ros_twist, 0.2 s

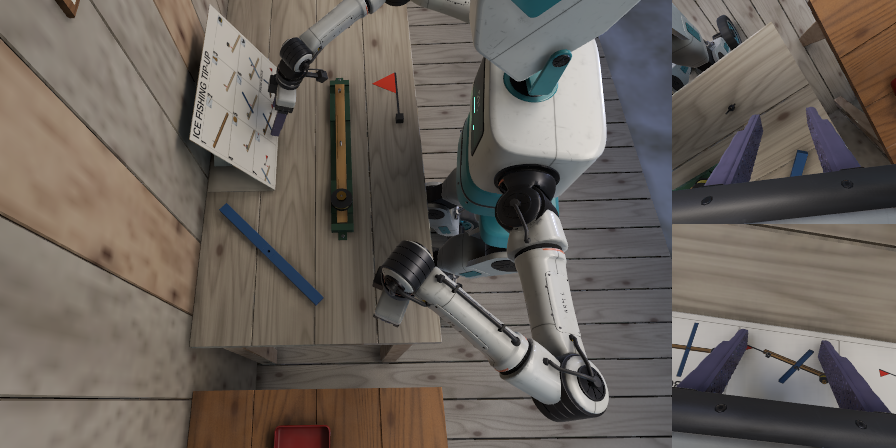R 653 -115 43, 34 5 -94, -15 99 0, 89. L 273 415 202, 0 0 -100, 26 96 0, 56. Base. Camera 327 610 1074, 9 -37 -92, -99 -15 -4

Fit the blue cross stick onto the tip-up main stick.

right_twist: {linear: {x: 0.000, y: 0.000, z: 0.000}, angular: {x: 0.00, y: 0.00, z: 0.00}}
right_gripper: {position: 0.089}
left_twist: {linear: {x: 0.179, y: -0.047, z: -0.114}, angular: {x: -0.01, y: 0.00, z: -0.24}}
left_gripper: {position: 0.056}
cmd_vel: {linear: {x: 0.000, y: 0.000}, angular: {z: 0.00}}
